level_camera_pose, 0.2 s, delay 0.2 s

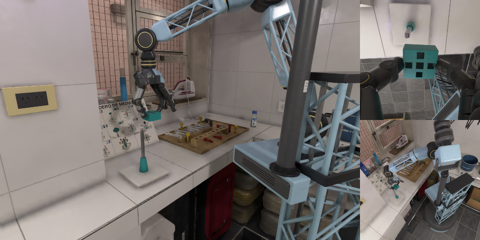R -119 201 852, 2 100 4, 74 -4 67, 52, tips 0 -39 176, 30 98 175, 0 36 178, -30 98 175. Base. Camera 503, 0 27 96, 100 -1 0
R470550463502600504574496567052t500500500i500500500m500500500r500500500 B500500500

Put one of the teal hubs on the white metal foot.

R466554457502600504572496569037t500521495m500470491
